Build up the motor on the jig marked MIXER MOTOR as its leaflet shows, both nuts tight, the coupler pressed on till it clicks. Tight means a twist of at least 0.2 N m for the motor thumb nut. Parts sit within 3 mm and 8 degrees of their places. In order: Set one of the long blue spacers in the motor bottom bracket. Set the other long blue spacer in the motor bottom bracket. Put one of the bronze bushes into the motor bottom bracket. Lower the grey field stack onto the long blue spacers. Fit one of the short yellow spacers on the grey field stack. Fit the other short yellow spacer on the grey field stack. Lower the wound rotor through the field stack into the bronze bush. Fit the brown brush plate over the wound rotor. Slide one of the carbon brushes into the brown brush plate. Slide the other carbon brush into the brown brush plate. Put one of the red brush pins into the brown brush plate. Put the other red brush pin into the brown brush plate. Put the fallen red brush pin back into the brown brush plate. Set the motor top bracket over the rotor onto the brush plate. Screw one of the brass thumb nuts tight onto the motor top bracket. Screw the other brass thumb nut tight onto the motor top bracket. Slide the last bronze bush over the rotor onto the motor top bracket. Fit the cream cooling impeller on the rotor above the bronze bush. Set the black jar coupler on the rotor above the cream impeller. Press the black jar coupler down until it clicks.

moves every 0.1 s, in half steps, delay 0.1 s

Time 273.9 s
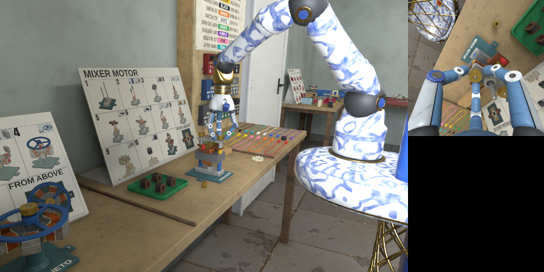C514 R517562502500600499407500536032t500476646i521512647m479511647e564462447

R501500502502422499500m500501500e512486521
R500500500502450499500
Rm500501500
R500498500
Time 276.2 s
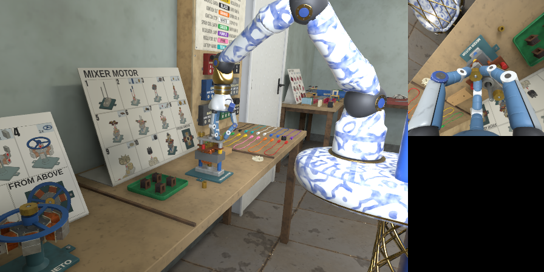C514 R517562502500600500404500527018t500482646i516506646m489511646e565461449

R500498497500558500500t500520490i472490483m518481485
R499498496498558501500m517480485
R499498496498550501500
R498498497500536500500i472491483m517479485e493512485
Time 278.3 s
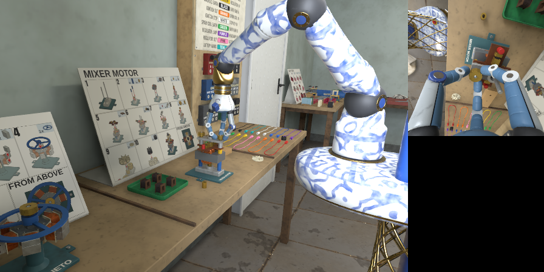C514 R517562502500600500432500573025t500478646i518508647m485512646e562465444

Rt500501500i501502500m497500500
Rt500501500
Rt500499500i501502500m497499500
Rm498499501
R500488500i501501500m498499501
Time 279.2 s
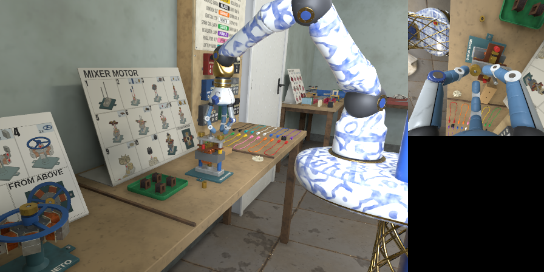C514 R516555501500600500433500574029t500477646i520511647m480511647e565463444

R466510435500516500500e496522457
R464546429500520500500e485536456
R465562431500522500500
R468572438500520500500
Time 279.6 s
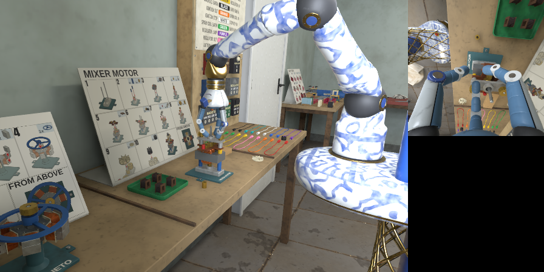C514 R509559487500600500443500582030t500477646i520511647m480511647e565466435

R474580449498520501500
R481586464500518503500
R489586480e472548484
R495576491
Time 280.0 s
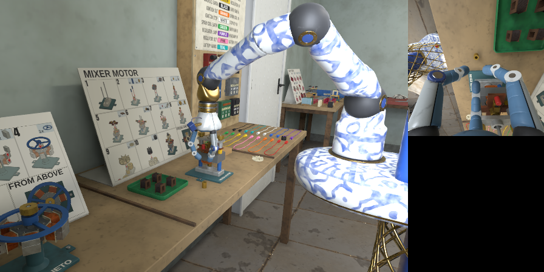C514 R504576478500600500454500589030t500477646i520511647m480511647e560476430

R499560496
R500538500
R501516502
hold
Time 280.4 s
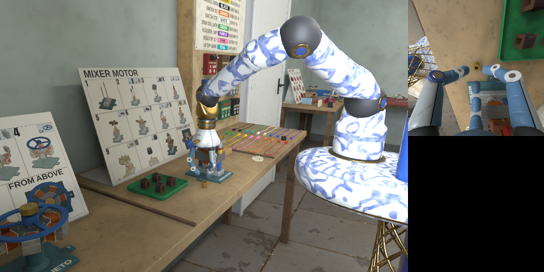C514 R504587477500600500454500589030t500477646i520511647m480511647e555483429

hold
hold
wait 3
R498514501
R500528503499500498500
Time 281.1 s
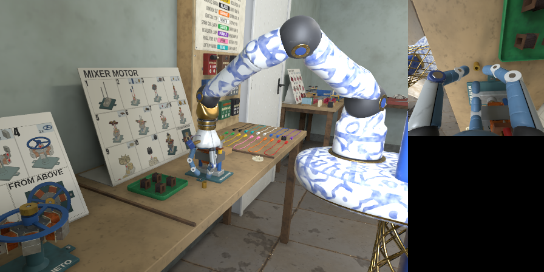C514 R504587477500600500454500589030t500477646i520511647m480511647e555483429

R500534503
R500530503
R500524503
R500518500
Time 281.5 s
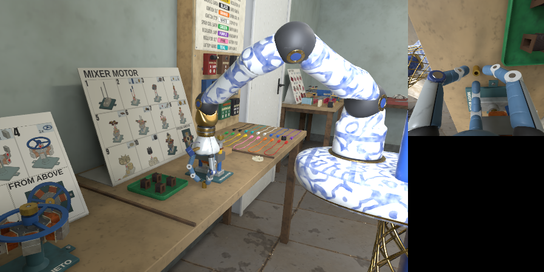C514 R504594477501600500454500589030t500477646i520511647m480511647e552486430

hold
R500502500
hold
hold
Rt500505500i495498500m504497500
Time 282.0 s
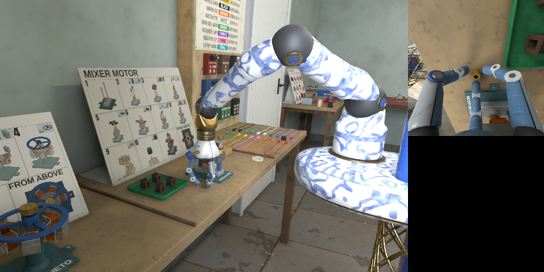C514 R504596477500600500454500589030t500477646i520511647m480511647e552487430

hold
Rm504497500
Rt500505500i495497500m505498500
Rt500505500i496497500m505498500
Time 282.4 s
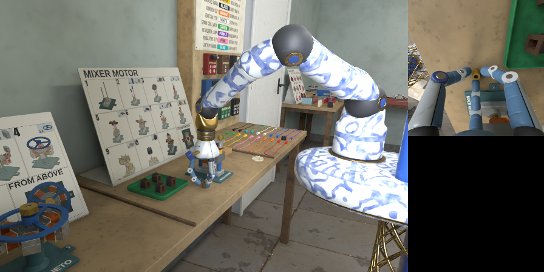C514 R504596477500600500454500589020t500482646i516509647m484509647e552487430

Ri496497500m505498500
Rt500505500i495497500m505497500
Rt500501500i498499499m502499499
Rt500504498i494497497m506496497
Rt500507496i490495494m510494494
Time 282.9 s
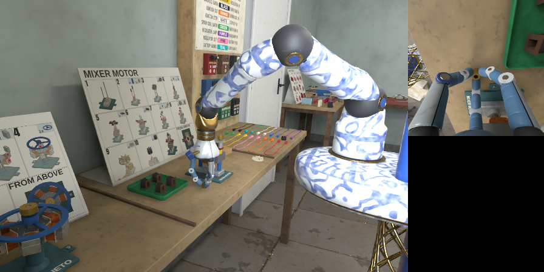C514 R504596477500600500454500589012t500486647i513507648m488507648e552487430

Rt500509495i489494493m511493493
Rt500508496
Ri490494494
hold
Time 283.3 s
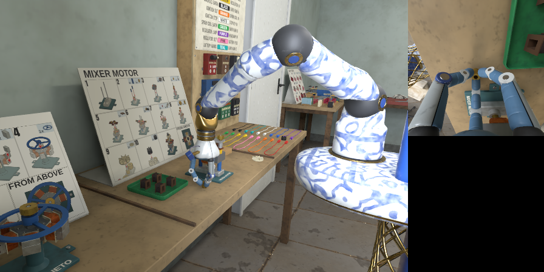C514 R504596477500600500454500589010t500487646i511506646m488507647e552487430

hold
R501474502e509492493
R501446504
R503420510
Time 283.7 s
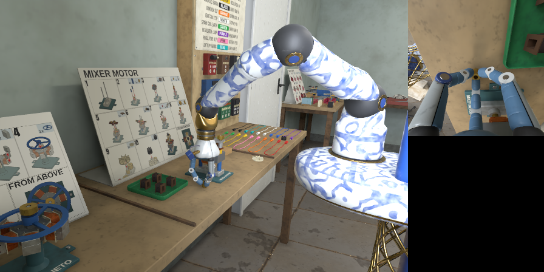C514 R504594478500600500454500589010t500487646i511506646m488507646e552487430

R504406525
R506402539500498500500e521454517
R509402549
R509406557500498497500
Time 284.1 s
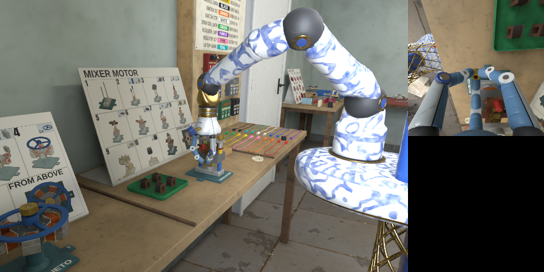C514 R504578481500600500454500589010t500487646i511506646m488507646e557477432

R509408562500498497500
R509410562e510470535
R510410561500498500500e507474535
R510416561
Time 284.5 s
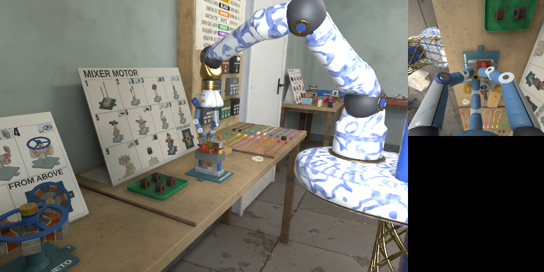C514 R507556495500600500452500588010t500487646i511506646m488507646e560469439

R507432561500498500500
R505476542
R502516522
R499522506
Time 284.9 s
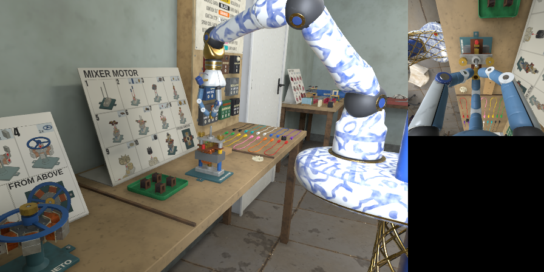C514 R508543506500600499451501587010t500487646i511506646m488507646e561465447

R501510502
hold
Ri491495495
hold
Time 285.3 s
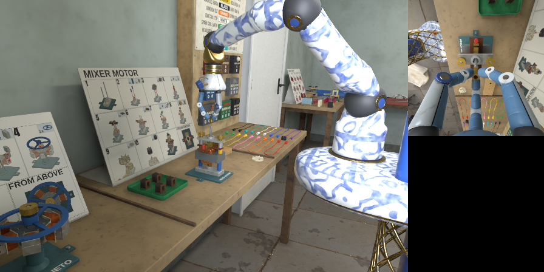C514 R509546507500600499451501587010t500487646i511506646m488507646e560466447

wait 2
R499502498500500497500
R499506498
R497510500500500497500
R497510500500500497500
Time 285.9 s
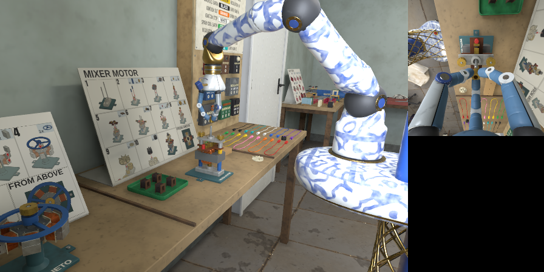C514 R508546507501600500451501587010t500487646i511506646m488507646e560466447

R499510498500500497500
R499510498
R500510500
R500510500
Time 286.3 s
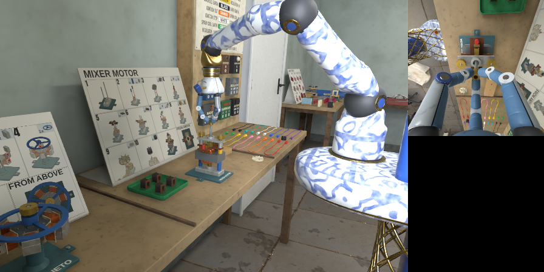C514 R508548507503600500451502587010t500487646i511506646m488507646e558468447

R500510500
R500510500
R500508500
R500504500
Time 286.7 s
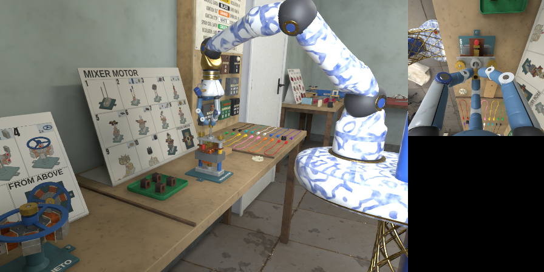C514 R508551507503600500451502587010t500487646i511506646m488507646e558469447

hold
hold
R501514502
R503528500e491514495
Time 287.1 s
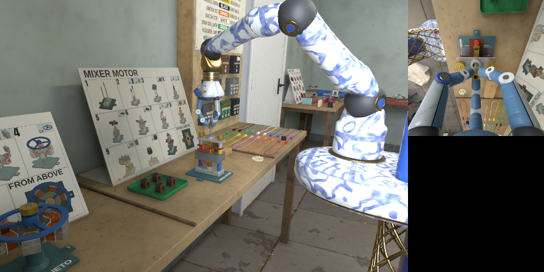C514 R508551507503600500451502587010t500487646i511506646m488507646e557469447

R503532500
R500526500
R501516502
hold
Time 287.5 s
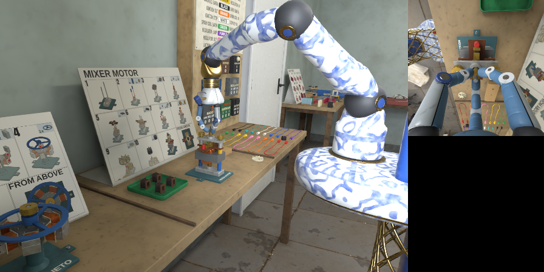C514 R508558507503600500451502587010t500487646i511506646m488507646e556471447

hold
hold
R500502500
R499506498
R499508498
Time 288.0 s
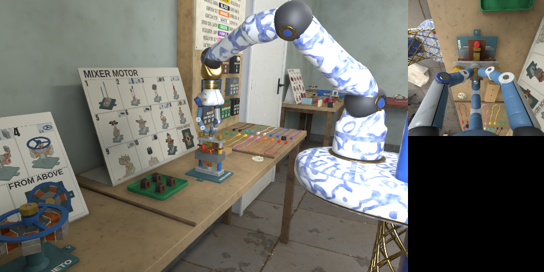C514 R508558507503600500451502587010t500487646i511506646m488507646e555472447

R500508500
R500508500t500508496i492496496
R500498500
R500498500
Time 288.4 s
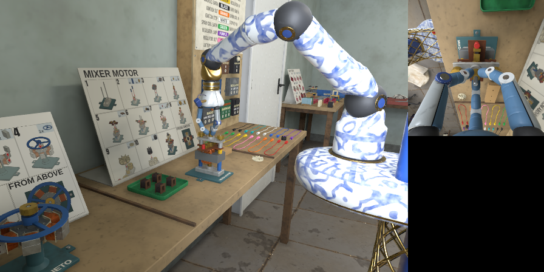C514 R508559507503600500451502587010t500487646i511506646m488507646e555472447

hold
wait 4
R502500499
R503500500
R503500500
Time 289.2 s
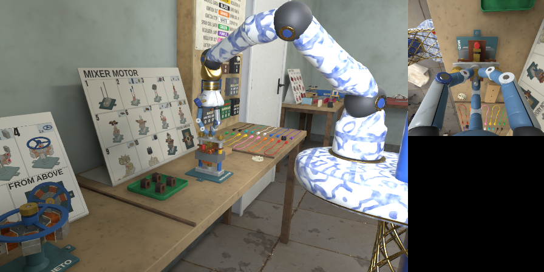C514 R508559507503600500451502587010t500487646i512507646m488507646e555472447

R503502500
R500502500
R498502501
R500502500
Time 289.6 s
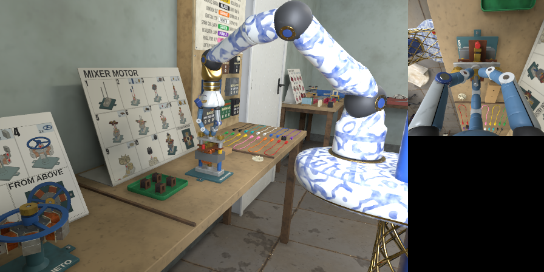C514 R509560507503600500451502587010t500487646i512507646m488507646e555472447

R500502500
hold
hold
R500500500
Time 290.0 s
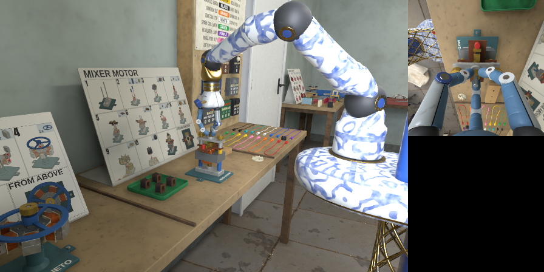C514 R509560507503600500451502587010t500487646i512507646m488507646e555472447

Rt500504498i496498498m505497497
Rt500499500i501500500m500500501
Rm499500500
Rt500498500i501501500m499501500
Rt500498500i502501500m498501499
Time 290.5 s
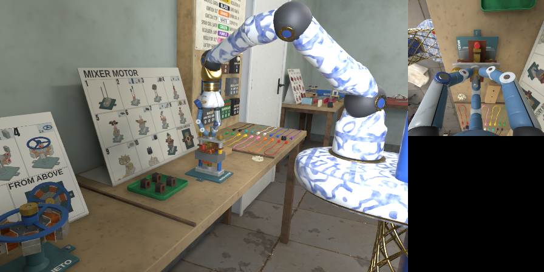C514 R509560507503600500451502587014t500486646i513507646m487508647e555472447

Rt500497500i503502500m497501500
Ri502501500m498501500
Rm498501500
Rt500499500i501501500
Rt500499500
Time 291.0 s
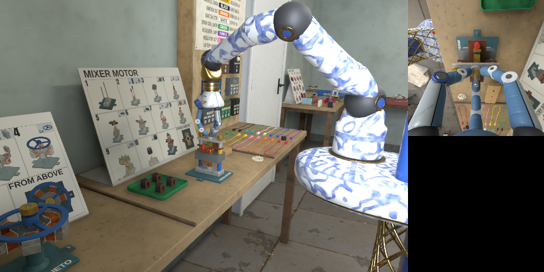C514 R509560507503600500451502587020t500482646i516509646m484509646e555472447

hold
Rt500499500
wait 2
R500476500t500496500i503502500m497502500
R504452502500498500500t500491500i508505500m492505500
R518436516500494500500t500486500i513507500m487507500
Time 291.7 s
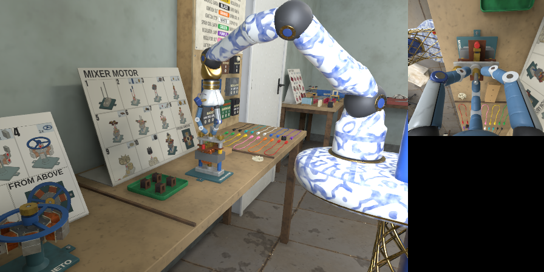C514 R508557507503600500451502587024t500480646i517510646m483510646e556471447

R535440531500488500500t500486500i513507500m487507500
R552474548500480500500e519474521
R565514558500474500500
R568540563500472500500
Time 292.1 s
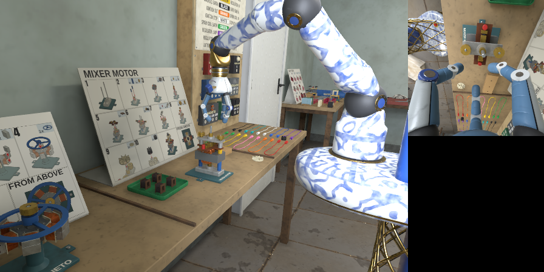C514 R517549514502600500441501581054t500465646i530517646m470517646e561465450

R570548565500470500500
R570548565500470500500e498494545
R567548562500470500500
R569550560502470499500
